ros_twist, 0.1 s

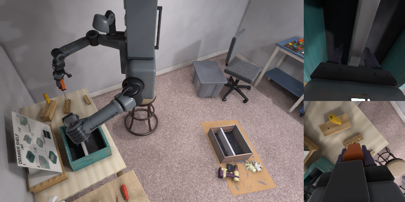R 663 -193 1154, 25 -3 -97, -12 -99 0, 46. L 429 232 950, 1 -1 -100, -87 -48 0, 60. Base. Camera -13 1000 2222, -5 -69 -72, -100 2 5

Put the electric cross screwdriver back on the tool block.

right_twist: {linear: {x: 0.000, y: 0.000, z: 0.000}, angular: {x: 0.00, y: 0.00, z: 0.00}}
right_gripper: {position: 0.036}
left_twist: {linear: {x: 0.003, y: -0.003, z: 0.013}, angular: {x: 0.00, y: 0.00, z: 0.00}}
left_gripper: {position: 0.060}
cmd_vel: {linear: {x: 0.000, y: 0.000}, angular: {z: 0.00}}
